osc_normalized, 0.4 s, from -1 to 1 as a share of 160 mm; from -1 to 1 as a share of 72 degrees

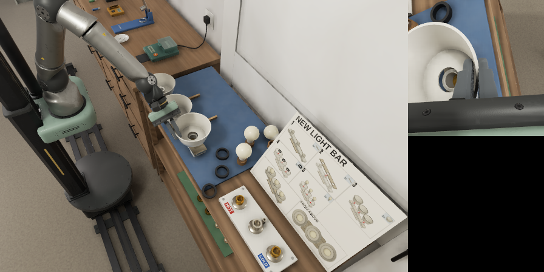R 384 -462 114, 19 -64 -75, -95 7 -30, 6. Base. Camera 150 -1098 953, 30 55 -78, 88 -47 1

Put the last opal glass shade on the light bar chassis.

[0.004, 0.001, -0.009, -0.001, 0.006, 0.000, 1.00, 0.000, 0.000, 0.000]
